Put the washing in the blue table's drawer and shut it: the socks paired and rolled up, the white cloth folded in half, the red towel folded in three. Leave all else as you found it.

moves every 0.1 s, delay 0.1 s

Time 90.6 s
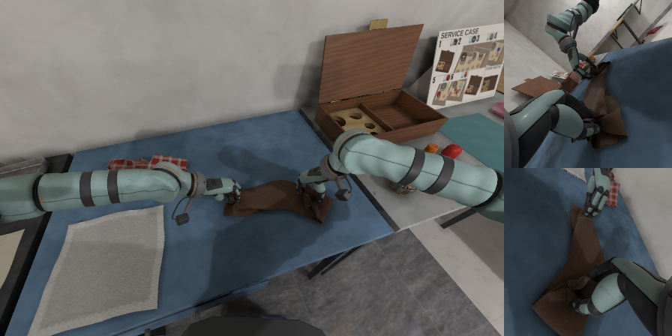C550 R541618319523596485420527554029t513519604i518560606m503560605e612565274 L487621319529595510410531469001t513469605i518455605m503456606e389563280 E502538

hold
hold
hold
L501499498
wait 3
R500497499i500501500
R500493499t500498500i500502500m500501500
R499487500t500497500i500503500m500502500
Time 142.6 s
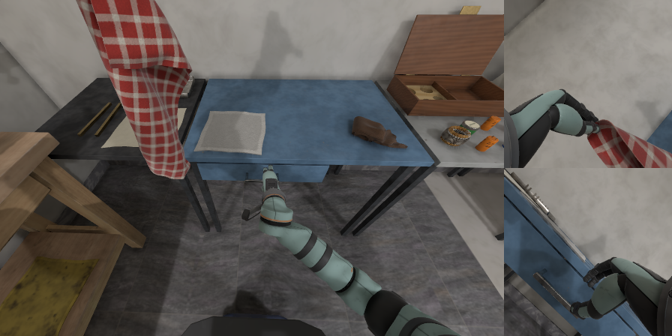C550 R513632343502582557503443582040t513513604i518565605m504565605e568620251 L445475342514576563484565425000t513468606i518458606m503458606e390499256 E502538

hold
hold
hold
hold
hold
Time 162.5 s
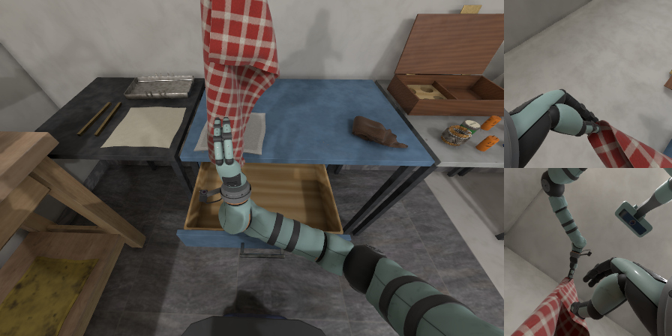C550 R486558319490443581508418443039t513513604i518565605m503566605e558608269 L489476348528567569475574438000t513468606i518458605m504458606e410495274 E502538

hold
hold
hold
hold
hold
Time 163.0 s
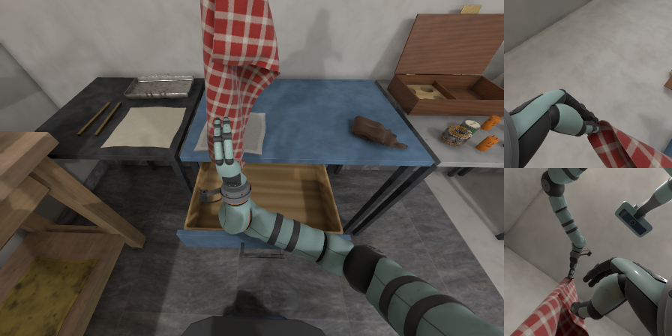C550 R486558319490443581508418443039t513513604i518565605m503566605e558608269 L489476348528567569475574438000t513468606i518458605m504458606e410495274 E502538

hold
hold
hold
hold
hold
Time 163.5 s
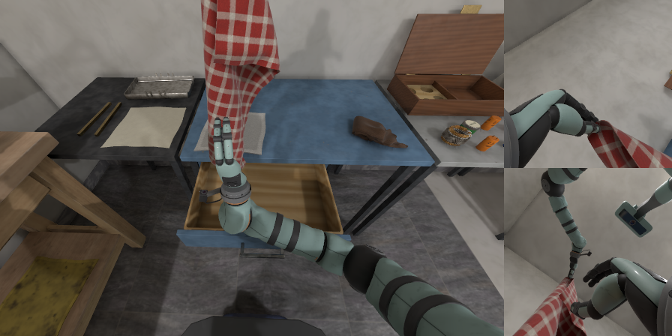C550 R486558319490443581508418443039t513513604i518565605m503566605e558608269 L489476348528567569475574438000t513468606i518458605m504458606e410495274 E502538

hold
hold
hold
hold
hold
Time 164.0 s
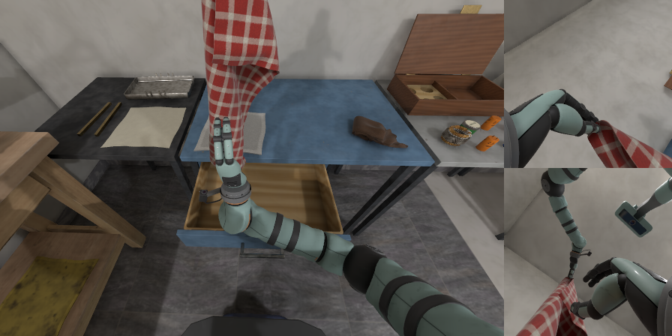C550 R486558319490443581508418443039t513513604i518565605m503566605e558608269 L489476348528567569475574438000t513468606i518458605m504458606e410495274 E502538

hold
hold
R505493507503499500500
R509487516506498501500
R511482522508497502500
R513478526509496502500
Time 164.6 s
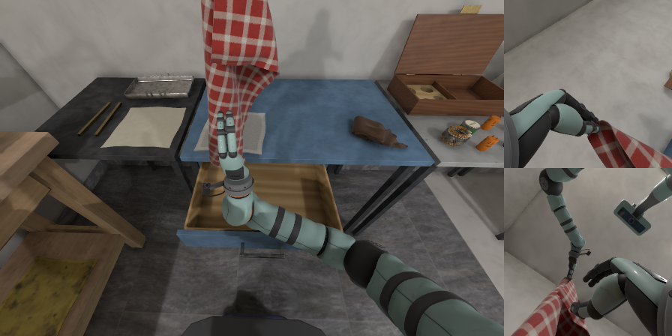C550 R488554324489438578510422439039t513513604i518565605m503566605e558604274 L489476348528567569475574438000t513468606i518458605m504458606e410495274 E502538

R514477528509496501500
R513477527509497501500
R510477520507498502500
R506477512504498501500
R503478505
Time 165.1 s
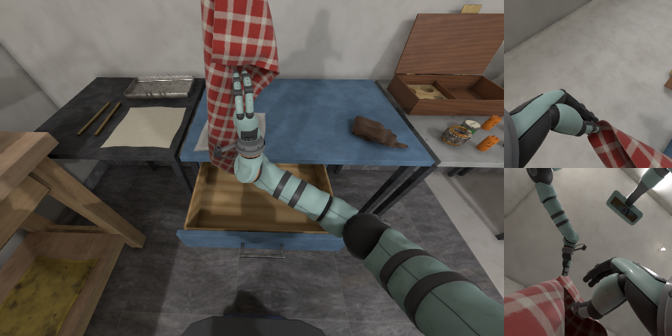C550 R494543337486427566516432428039t513513604i518565605m503566605e557595282 L489476348528567569475574438000t513468606i518458605m504458606e410495274 E502538

R501479501
R497482496
R493485492
R488490490
R486493489
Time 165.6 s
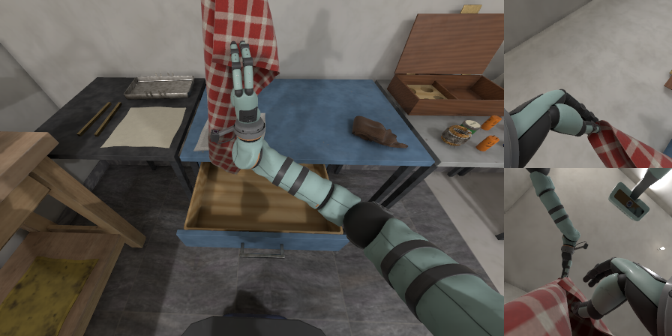C550 R493533338485426566516433428039t513513604i518565605m503566605e557591285 L489476347528567569475574438000t513468606i518458605m504458606e410495274 E502538

R487496490
R490498493
R496498496
hold
R501498498
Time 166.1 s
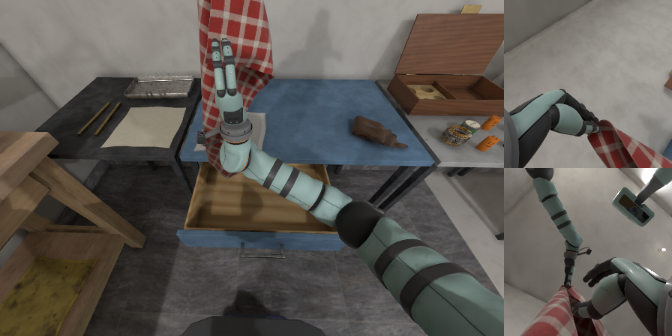C550 R487532334485426566516433428039t513513604i518565605m503566605e553590285 L489476348528567569475574438000t513468606i518458605m504458606e410495274 E502538

Rt500502500i500497500m500497500
Rt500505500i500495500m500495500
Ri500495500
Rt500504500i500495500m500495500
Rt500503500i500494500m500495500
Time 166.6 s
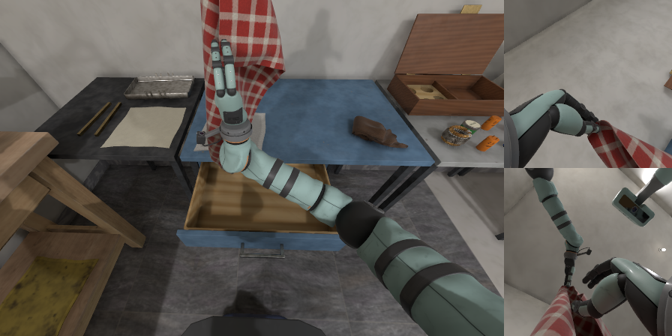C550 R487532334485426566516433428032t513517604i518561605m503562605e553590285 L489476348528567569475574438000t513468606i518458605m504458606e410495274 E502538

Rt500503500i500494500m500495500
Rt500503500i500494500m500495500
Rt500503500i500494500m500495500
Rt500504500i500494500m500495500
Ri500494500m500495500
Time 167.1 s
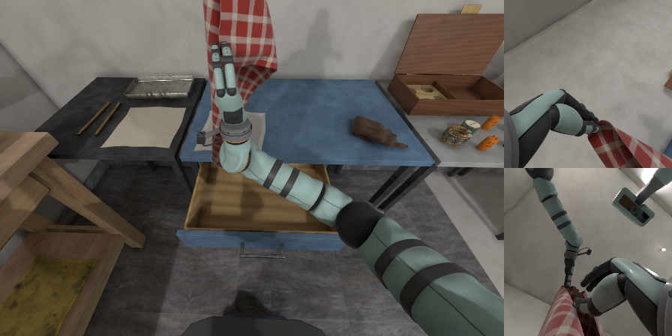C550 R487532334485426566516433428019t513521604i518552606m503554605e553590285 L489476348528567569475574438000t513468606i518458605m504458606e410495274 E502538

Rt500504500i500494500m500495500
Rt500504500i500494500m500495500
Rt500504500i500493499m500495500
Rt499504500i500493499m500495500
Rt499504500i500494498m500495500
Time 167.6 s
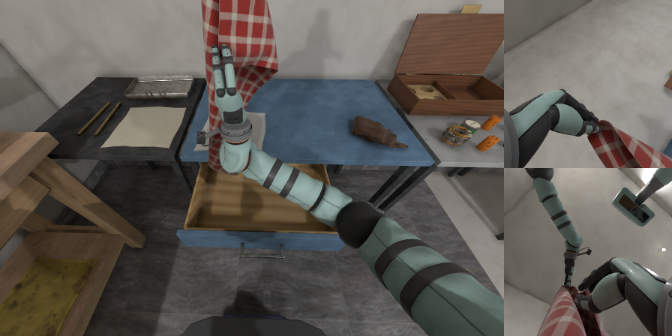C550 R487532334485426566516433428006t513526604i518543606m503547605e553590285 L489476348528567569475574438000t513468606i518458605m504458606e410495274 E502538

Rt500504500m500495500
Rt500505500m500495500
Rt500505500m500495500
Rt500506500
Rt501507500
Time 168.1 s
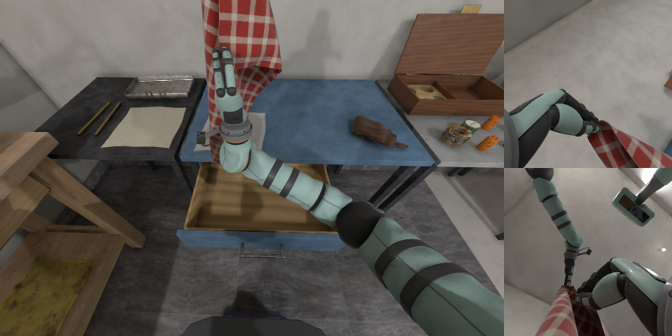C550 R487532334485426566516433428000t512529605i518537604m503540606e553590285 L489476348528567569475574438000t513468606i518458605m504458606e410495274 E502538

Rt501509499
Rt501510499
Rt501511498i500499500m501497499
Rt502514495i499495498m501495497
Rt502522493i498490496m501493496
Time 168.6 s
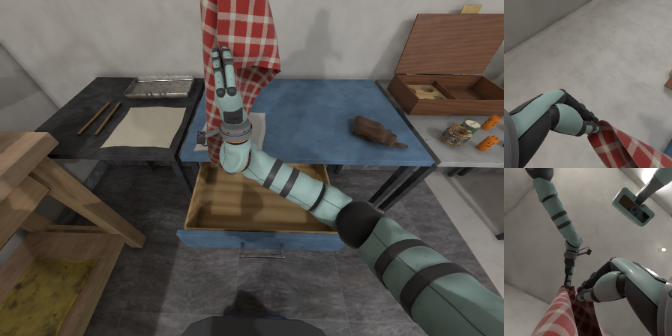C550 R487532334485426566516433428000t512532606i518539604m503540607e553590285 L489476348528567569475574438000t513468606i518458605m504458606e410495274 E502538

Rt502523491i498488494m501492495
hold
Ri497489495
hold
hold
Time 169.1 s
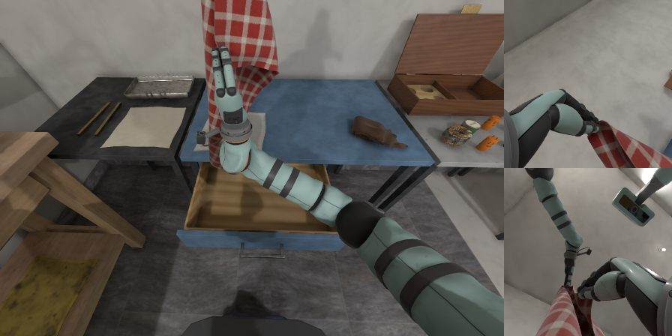C550 R487532334485426566516433428000t513535606i518540605m504541607e553590285 L489476348528567569475574438000t513468606i518458605m504458606e410495274 E502538

hold
hold
hold
hold
hold
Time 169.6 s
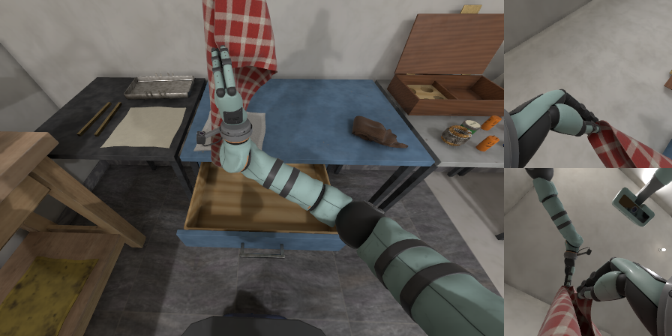C550 R487532334485426566516433428000t513535606i519539604m504541607e553590285 L489476348528567569475574438000t513468606i518458605m504458606e410495274 E502538

hold
hold
hold
hold
hold
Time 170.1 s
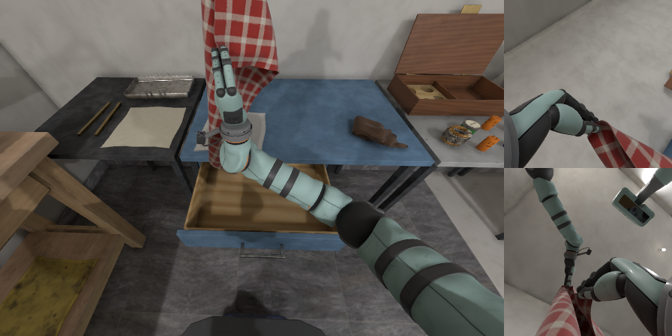C550 R487532334485426566516433428000t513535606i519539604m504541607e553590285 L489476348528567569475574438000t513468606i518458605m504458606e410495274 E502538

hold
hold
hold
hold
hold
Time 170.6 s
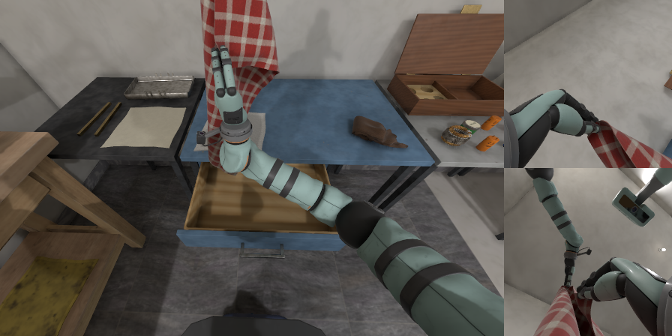C550 R487532334485426566516433428000t513535606i519539604m504541607e553590285 L489476348528567569475574438000t513468606i518458605m504458606e410495274 E502538

hold
hold
hold
hold
hold
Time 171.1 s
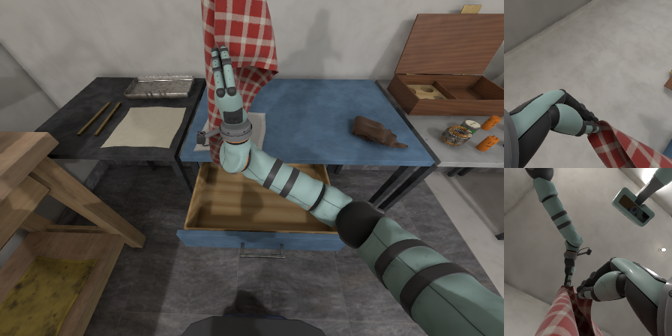C550 R487532334485426566516433428000t513535606i519539604m504541607e553590285 L489476348528567569475574438000t513468606i518458605m504458606e410495274 E502538

hold
hold
hold
hold
hold
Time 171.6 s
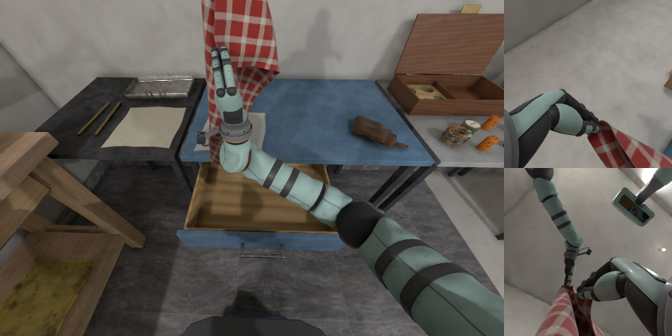C550 R487532334485426566516433428000t513535606i519539604m504541607e553590285 L489476348528567569475574438000t513468606i518458605m504458606e410495274 E502538

hold
hold
hold
hold
hold
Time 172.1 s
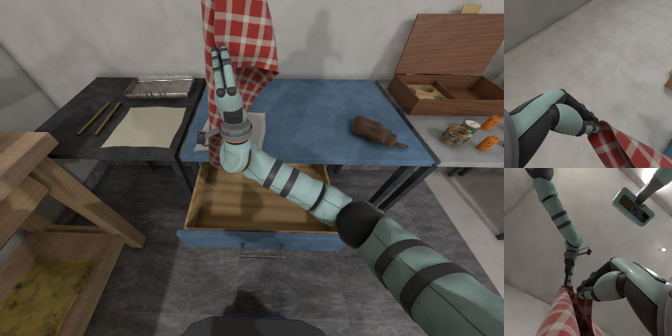C550 R487532334485426566516433428000t513535606i519539604m504541607e553590285 L489476348528567569475574438000t513468606i518458605m504458606e410495274 E502538

hold
hold
hold
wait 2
Rt502518493i498491496m500493496
Rt501507497i499500500m499501498
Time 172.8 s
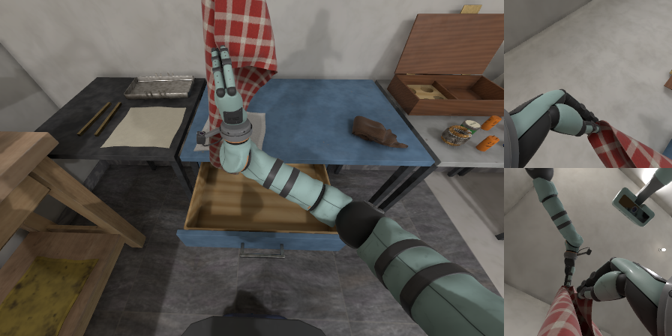C550 R487532334485426566516433428000t513535606i519539604m504541607e553590285 L489476348528567569475574438000t513468606i518458605m504458606e410495274 E502538

Rt500495499i499509501m499509499
Rt499490499i498514501m499513500
Rt499488499i498507499m499511499
Rt500492500i499508500
Rt500497500m500501499
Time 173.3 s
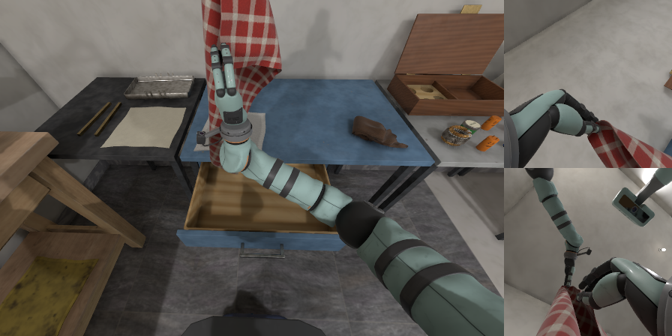C550 R487532334485426566516433428012t512527604i518549605m503553605e553590285 L489476348528567569475574438000t513468606i518458605m504458606e410495274 E502538

hold
R502499499
R505499500
R507498501
R507498501
